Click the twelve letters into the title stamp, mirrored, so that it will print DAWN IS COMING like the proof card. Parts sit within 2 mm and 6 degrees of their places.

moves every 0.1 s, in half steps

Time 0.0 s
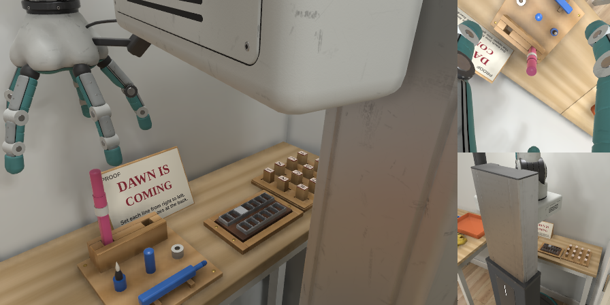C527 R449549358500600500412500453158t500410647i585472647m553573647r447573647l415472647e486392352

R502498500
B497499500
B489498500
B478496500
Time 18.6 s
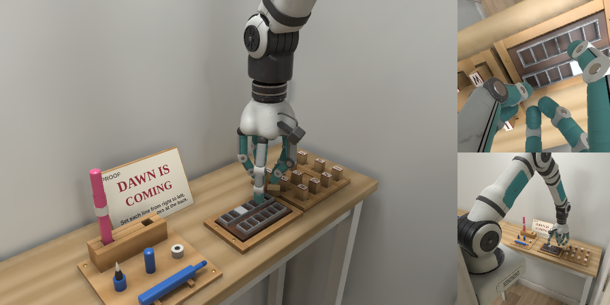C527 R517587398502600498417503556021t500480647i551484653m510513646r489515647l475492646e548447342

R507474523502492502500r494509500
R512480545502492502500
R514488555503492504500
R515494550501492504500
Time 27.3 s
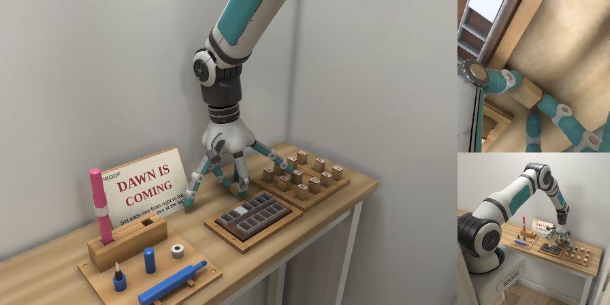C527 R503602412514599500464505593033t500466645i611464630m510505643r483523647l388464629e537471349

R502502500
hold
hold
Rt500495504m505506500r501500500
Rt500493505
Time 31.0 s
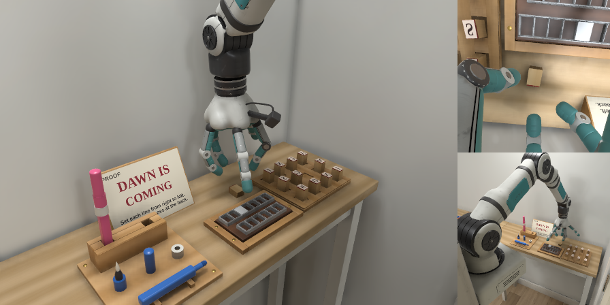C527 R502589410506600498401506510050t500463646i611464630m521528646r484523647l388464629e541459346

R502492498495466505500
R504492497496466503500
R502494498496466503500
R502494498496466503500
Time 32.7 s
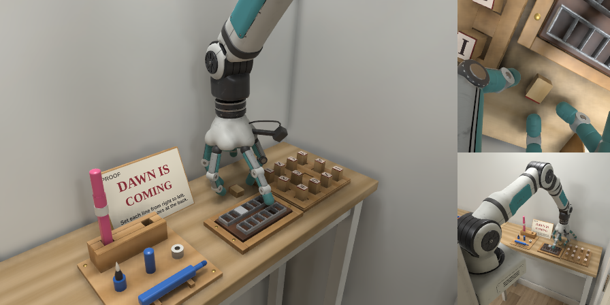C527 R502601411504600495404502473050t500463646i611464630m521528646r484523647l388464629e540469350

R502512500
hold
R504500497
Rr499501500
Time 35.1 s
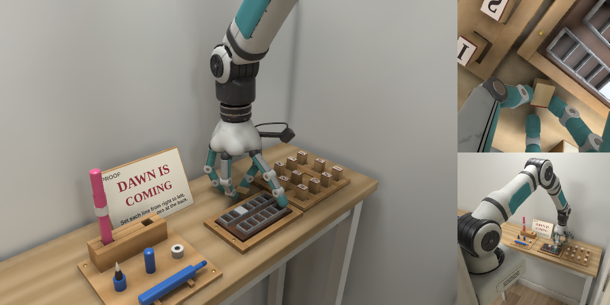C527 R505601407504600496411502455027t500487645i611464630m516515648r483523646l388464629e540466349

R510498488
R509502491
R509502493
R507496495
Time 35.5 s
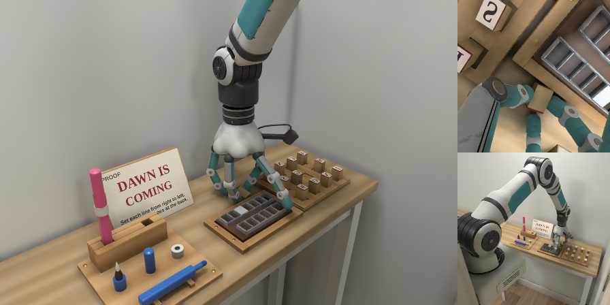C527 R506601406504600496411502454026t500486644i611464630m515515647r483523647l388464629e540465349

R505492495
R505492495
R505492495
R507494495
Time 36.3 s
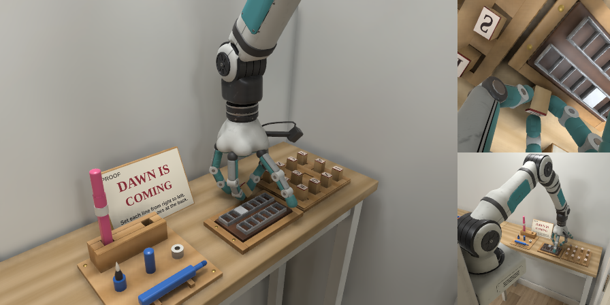C527 R507599404504600496411502454026t500486644i611464630m515515647r483523647l388464629e541462348

R507496495
R505496495
R505498493
R507500493
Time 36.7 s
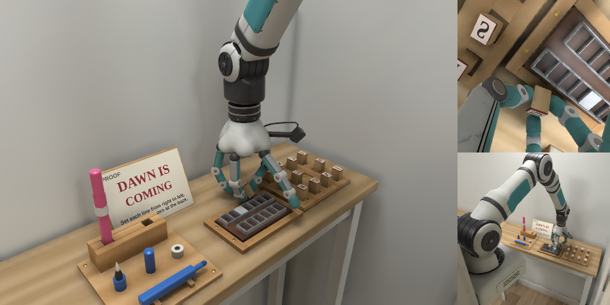C527 R508599403504600496411502454026t500486644i611464630m515515648r483523647l388464629e542460347

R507500495
hold
R504498497
R502492498
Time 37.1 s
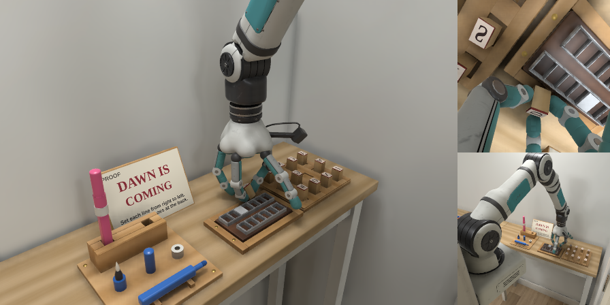C527 R509599402504600496411502454026t500486644i611464630m515515648r483523647l388464629e542460347

R502486498
R502480500
R502480500
R502486500
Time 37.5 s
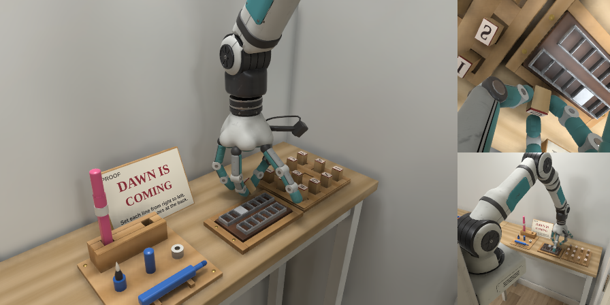C527 R509595402504600496411502454027t500486644i611464630m515514648r483523647l388464629e542458346

R502494500
hold
hold
R500496500502516502500
R498494500504530501500
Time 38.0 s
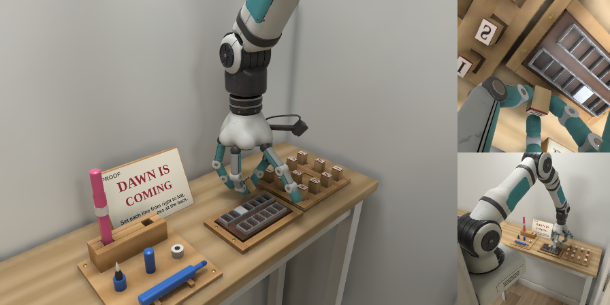C527 R508595402504600496409502458027t500486644i611464630m515514648r483523647l388464629e543457346

R498492500504534501500
R496492501502536502500
R496492501504536501500
R496494503505534503500
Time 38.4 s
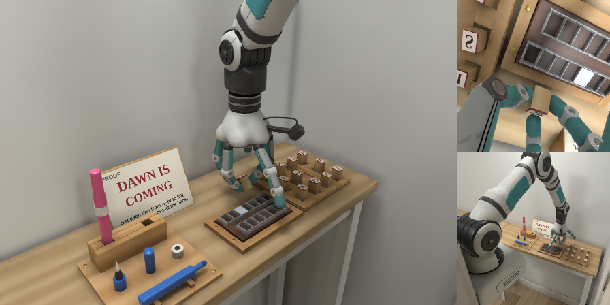C527 R507594403502600498401502484027t500486644i611464630m515514648r483523647l388464629e542456345

R496494501505534503500
R498494500504536501500
R496494501504536501500
R496496501502536502500
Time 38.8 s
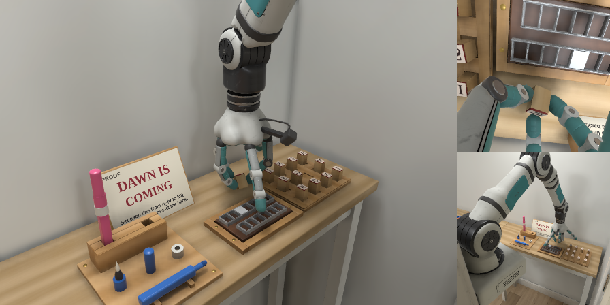C527 R506593403501600502401500511027t500486644i611464630m515514648r483523647l388464629e542455344

R496496501502534502500
R496498501505534503500
R496498501505536503500
R496498501504536501500
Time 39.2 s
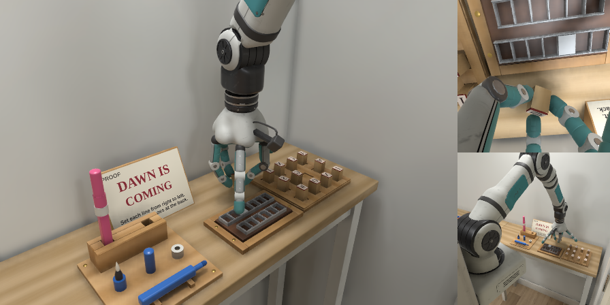C527 R505593404500600504407498537027t500486644i611464630m515514648r483523647l388464629e542454344

R496498501504534501500
R496498501504534501500
R496500501504536501500
R496500501505536503500
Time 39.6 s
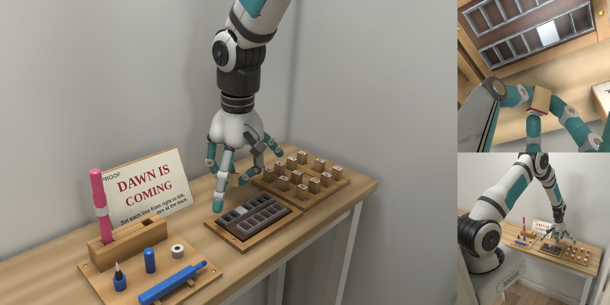C527 R503593404500600507421496561027t500486644i611464630m515514648r483523647l388464629e541454343

R496500503505534503500
R498500502504534501500
R496502501504536501500
R496504501504536501500
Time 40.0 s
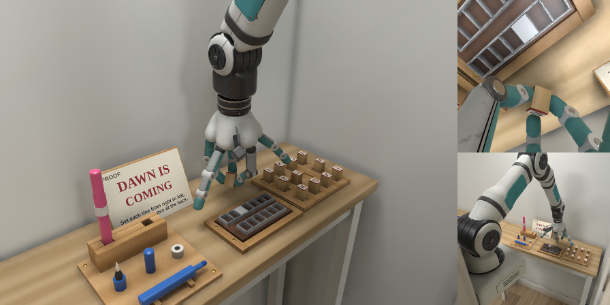C527 R502594405501599510440493579027t500486644i611464630m515514648r483523647l388464629e540455343

R496504501505536503500
R496504501505534503500
R496502501502534502500
R496504501502532502500
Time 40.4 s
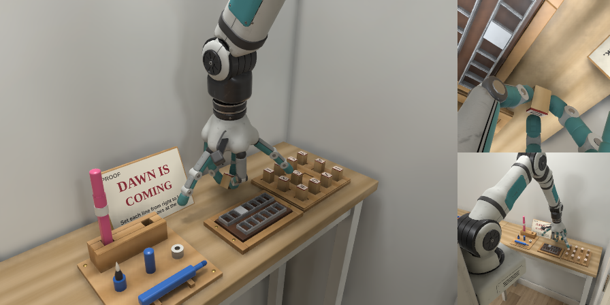C527 R500595405503599512463490592027t500486644i611464630m515514648r483523647l388464629e538456342

R498516500502520502500
R502526500
R504526499
R502518498
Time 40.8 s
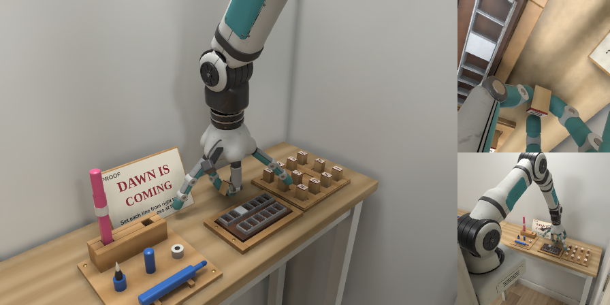C527 R500600405503599513472489595027t500486644i611464630m515514648r483523647l388464629e537460344

R499512496
R499508494
R497504494
R497506492t500491505
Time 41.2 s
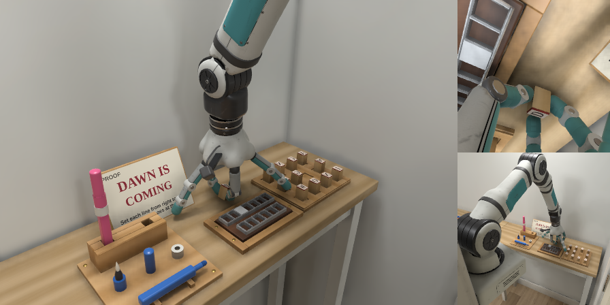C527 R499602404503599513471488595026t500487644i611464630m515515648r483523647l388464629e536461344

R495504493t500486506
R495502493t500484507
R497506492500502500500t500483506m497496498
Rm496497499
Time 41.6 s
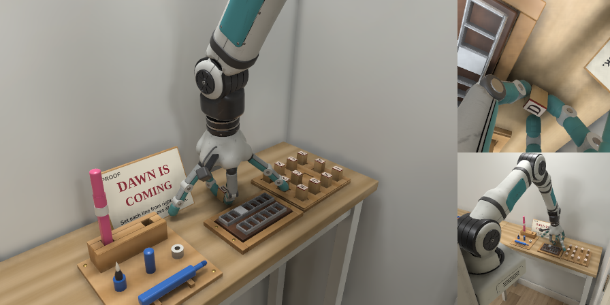C527 R498602404503599513472488595028t500481647i611464630m514512646r483523647l388464629e535461343

R505504495t500487504m496497499
R508502497t500489503m495497499
Rt500494502
Rt500500499m496497499
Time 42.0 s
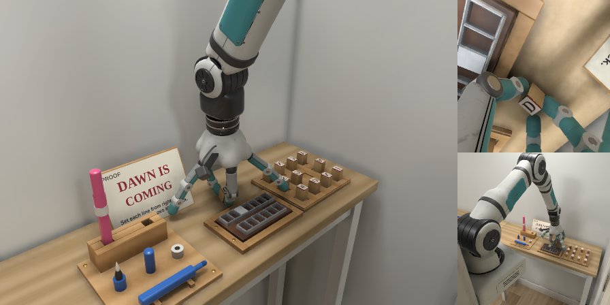C527 R498602404503599513472488595028t500477648i611464630m509510646r483523647l388464629e535461343

Rt500505498
Rt500509497
Rt500511497m498497498
Rt500512497
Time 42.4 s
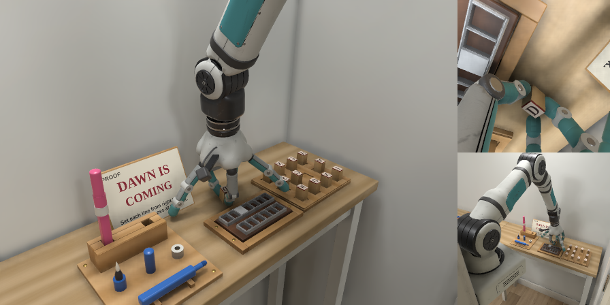C527 R498602403503599513472489595026t500482647i611464630m509513648r483523647l388464629e535461343

Rt500509497m500498499
Rt500490498m505506500
R502498500t500490498m506505500
Rt500489498m506505500
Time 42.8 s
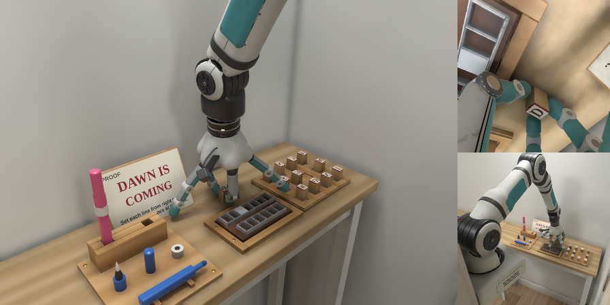C527 R498602404504599513472488595033t500478645i611464630m513518648r483523647l388464629e535461343

Rt500488501m504505499
Rt500493502m501502499
Rt500497502m500501499
Rt500498503
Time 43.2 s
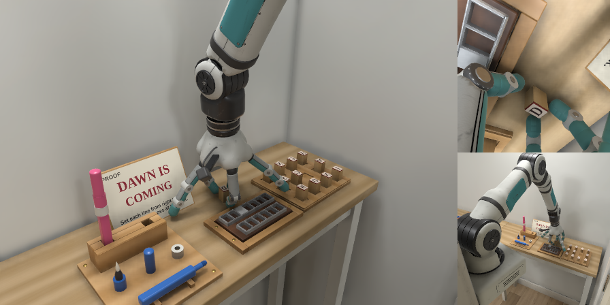C527 R498602404503599513472488595041t500470645i611464630m516522647r483523647l388464629e535461343

Rt500498504
Rt500497504
Rt500495503
Rt500494502
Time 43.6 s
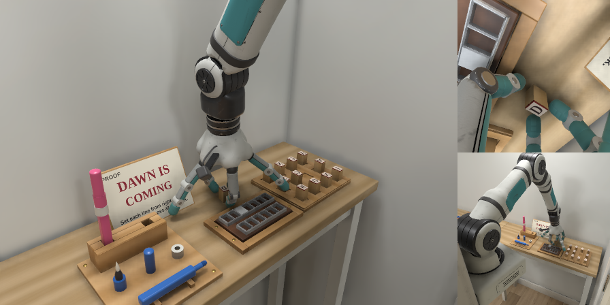C527 R498601404503599513472489595040t500471648i611464630m516522647r483523647l388464629e535461343

Rt500493500
Rt500495498i497501503r501499500l504501503
R504498497t500503499i471509517r502498500l530510517
R504488497i468510517l533510517
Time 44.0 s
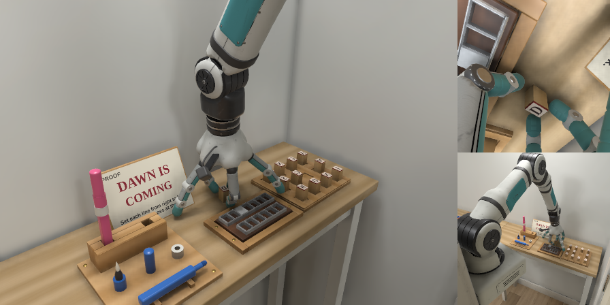C527 R498602404504599513472489595039t500471646i596469640m516522647r484522647l404469640e535461343

R504474497i471509511l529509511
R502464500i482506503l518506503
R502462500500496500500i487504501l512504501
R502464500498492500500i489504500l511504500
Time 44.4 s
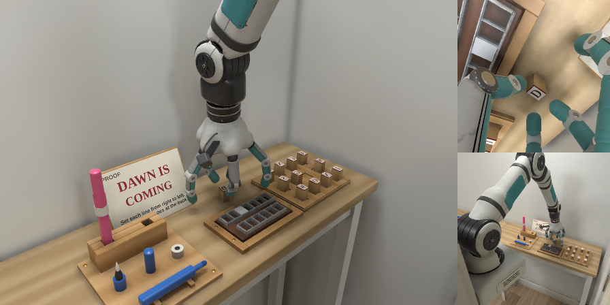C527 R498595403503599513470489595037t500473647i571477646m516522647r485521647l429477647e537456341

R502468500496486501500i489504500l510503500
R502474498496482501500i489504500l511504500
R501484496494478499500i489503500l511503500
R499494496494478499500i489503500l511504500
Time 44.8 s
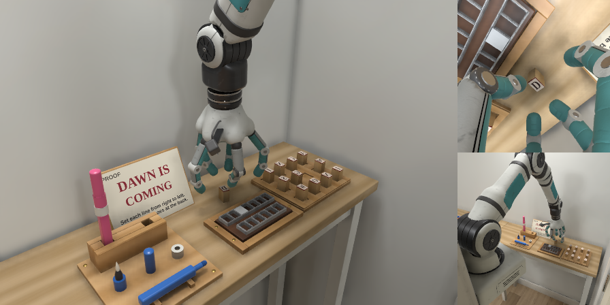C527 R498590403502600510457492590037t500473647i558481646m516522647r485521647l442481646e538453340

R499502496494478501500i489504500l511504500
R501504496494478501500i489504500l511504500
R501502496494478501500i489504500l511503500
R501504496496478501500i489504500l511503500
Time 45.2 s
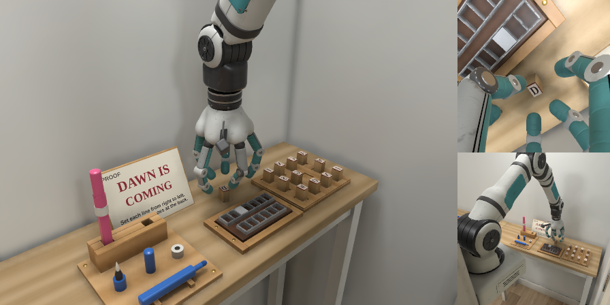C527 R498591402500600505442496581037t500473647i545486646m516522647r485521647l455485647e539454341

R501506496496478501500i489504500l511503500
R501508496494478501500i489503500l511504500
R501508496494478499500i489503500l511504500
R501510496494478499500i489503500l511504500
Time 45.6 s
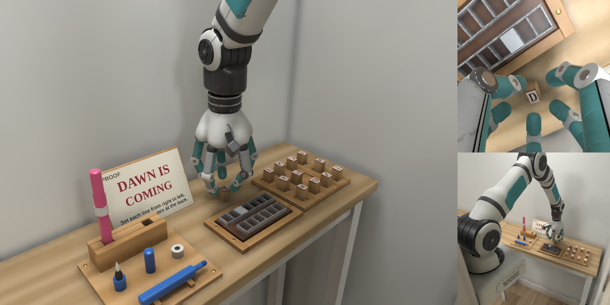C527 R497593401500600501429499571037t500473647i532490647m516522647r485521647l468490647e538456343

R499506496496484501500t500504499i497501499m497496498r503496498l503501499
R502502498t500509496i492503495m492490494r507490494l508502495
Rt500499500i498501500m500501500r499501500l502501500
Ri498501502m503504502r497504502l502501502
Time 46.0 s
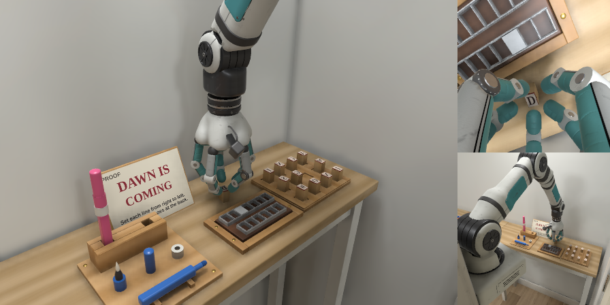C527 R497594401500600500426500567028t500477645i526492645m512518645r487517645l474492645e538457343

R502498500t500496502i503499503m503504503r497505503l497499503
R501502504t500503501i501500501m499498501r501499501l499500501
R497510508t500507500i497501500m496494500r504494500l503501500
R497518508t500510500i493502500m494492500r506492500l507502500
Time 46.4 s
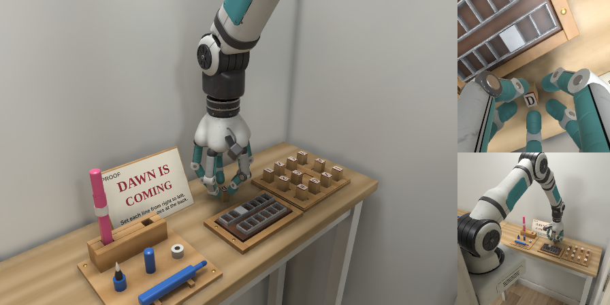C527 R497596402500600500426500567026t500479647i525492647m512517647r488517647l474492647e538459344

R499522504t500505500i490503500m497496500r504494500l510503500
R502518500t500505500i489503500m497495500r503496500l511503500
Rt500506497i492503495m495492495r505492495l509503495
Rt500518489i479507485m486480484r515479483l521507485
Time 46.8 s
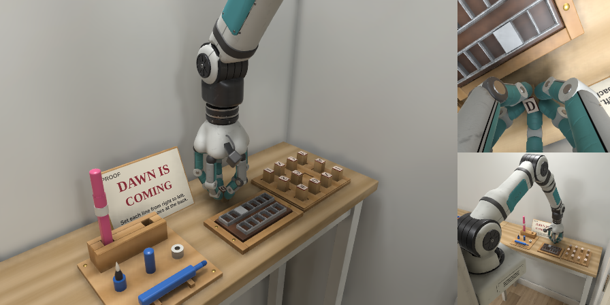C527 R496599402500600500426500567014t500484647i513496644m508509645r492514647l484495646e537462345

Rt500524483i474509477m482475475r519471473l528509476
R502496500t500519488i484505488m487483485r514476481l520506485
R502490500t500519487i485505488m486483484r513475480l521506484
R502486500t500520487i484506488r513474480
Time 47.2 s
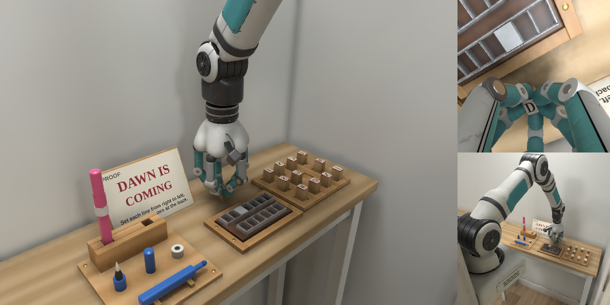C527 R496598402500600500426500567011t500485646i510496641m507508643r493514645l485496644e537462345

R502482498
R502486498l521506485
Rr513474479
hold
hold
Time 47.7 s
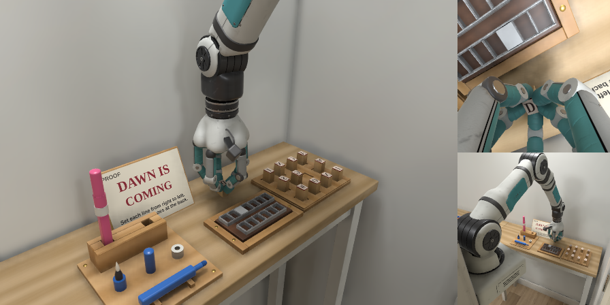C527 R496596402500600500426500567011t500485646i510496641m507508643r493513645l485495644e537460344

R502494500
R502480500t500520486r512473479l521505485
R506466499500498500500
R520458495500494500500
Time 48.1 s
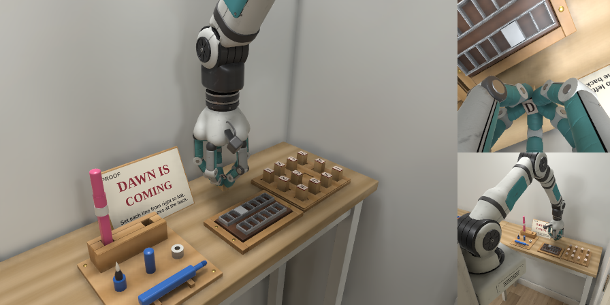C527 R497592402500600500425500566011t500485645i510496641m506508643r492513645l485495644e538457343

R537458491500492498500t500521486m486484485r512473479
R556472484500490498500
R570488482500488498500
R570498484500488498500
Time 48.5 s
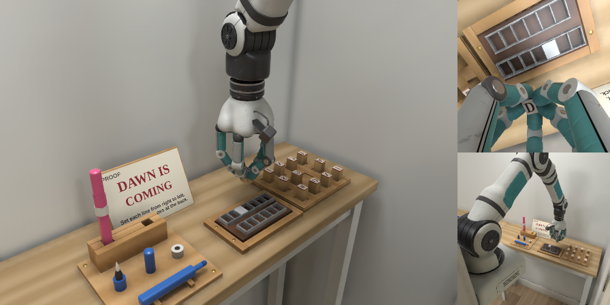C527 R509587399501600500420501560011t500485645i510496641m506508643r492513645l485495644e544449341

R557502486500490498500
R539506488500492498500
R523508493500494498500m486485486r512472478l521506486
R514504496
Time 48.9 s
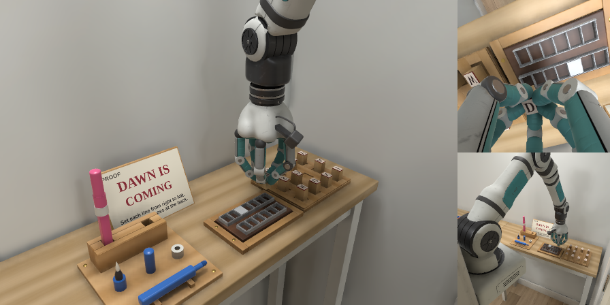C527 R517589397502600500417502555011t500485645i510496641m506508643r492513645l485495644e547447341

hold
hold
Rt500522485m486484486r512471477l522507485
Rt500523484i500500497m498498497r513471476l505501495
Ri507498500m503504499l493498499
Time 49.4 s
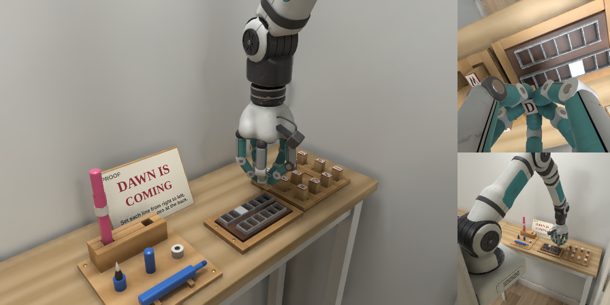C527 R517589397503600500417502556012t500485645i511496641m507509643r492513645l484494644e548446341

Ri507498500m504506500
Ri516495507m503505500l493498499
Ri516495507m500502501r512470476l491497500
Rt500522485i516495506m498498501l494498501
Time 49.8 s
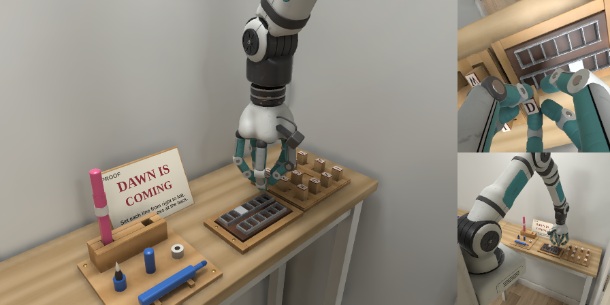C527 R517589397503600500417502556015t500485645i527491647m509513643r492513645l475492643e548446341

Ri517494504m497496500
Ri517494504l499500501
Ri518494503
Ri518494501m498497499
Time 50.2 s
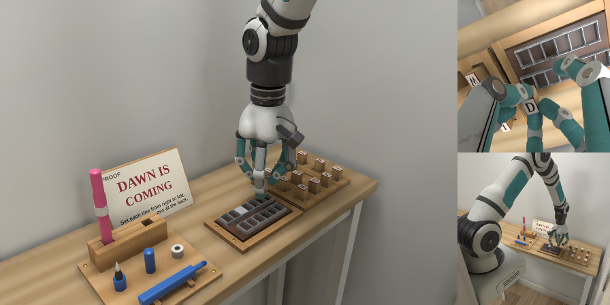C527 R517589397503600500417502556013t500485645i547484651m508511644r492513645l473491644e548446341

hold
hold
hold
R504512501502498502500
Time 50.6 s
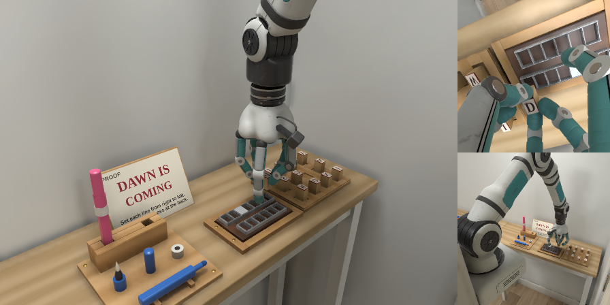C527 R517589397502600500417502555012t500485645i557481651m508510644r492513645l473491644e548446341

R508524503503496504500
R508524501500496502500
R504518499
R500512500
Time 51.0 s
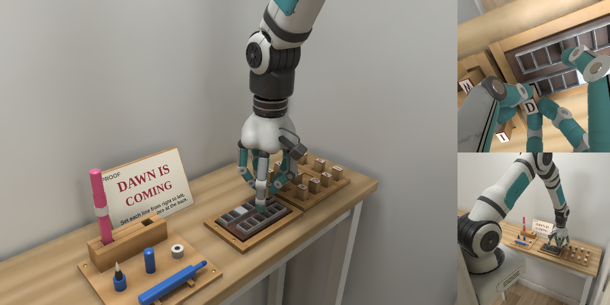C527 R518594398501600501416501554012t500485645i557481651m508510644r492513645l473491644e547449343

R500510500
R502510498
R504512497
R504516497
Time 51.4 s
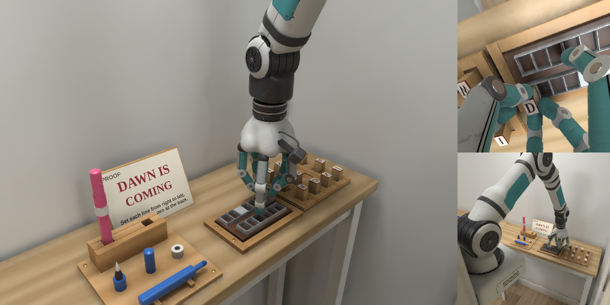C527 R518596398501600501416500554012t500485645i557481651m508509644r492513645l473491644e547451344

R502520498
hold
Ri516495497m499500499
R504504497i518494497
